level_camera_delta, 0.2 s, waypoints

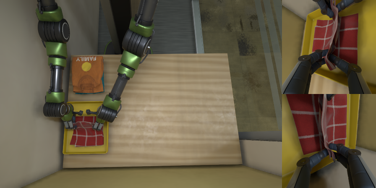R -370 1031 53, 4 85 -53, 1 -53 -85, 0, tips 0 -4 141, 12 8 144, -12 6 144. L -243 1032 49, -43 76 -48, -1 53 85, 0, tips 0 5 142, 12 -6 144, -12 -6 144. Base. Camera 1093, 1 97 22, 100 -1 0

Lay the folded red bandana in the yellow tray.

R500528514501500500500t500513492i500488494m500489494 L501525513501500500500t500485492i500512494m500512494 B500500500
